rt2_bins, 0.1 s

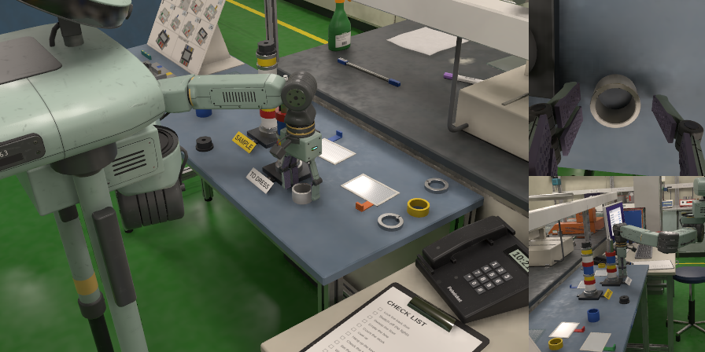R 628 93 35, 0 -1 -100, 14 -99 1, 72. Base. Camera -77 -907 843, 44 72 -53, 84 -55 -6

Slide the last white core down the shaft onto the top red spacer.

0 128 128 127 128 128 128 102 128 128 128
